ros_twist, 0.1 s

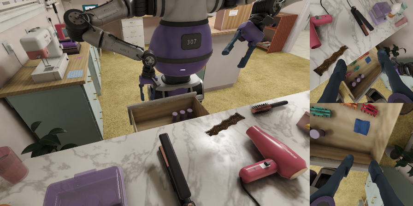R 301 -284 213, 6 -12 -99, 5 -99 12, 35. L 494 24 467, 34 -63 -70, -24 -77 58, 70. Camera 971 -383 694, -78 16 -61, 23 97 -3

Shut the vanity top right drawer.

right_twist: {linear: {x: -0.208, y: -0.002, z: -0.054}, angular: {x: 0.25, y: -0.09, z: 0.00}}
right_gripper: {position: 0.023}
left_twist: {linear: {x: 0.000, y: 0.000, z: 0.000}, angular: {x: 0.00, y: 0.00, z: 0.00}}
left_gripper: {position: 0.070}
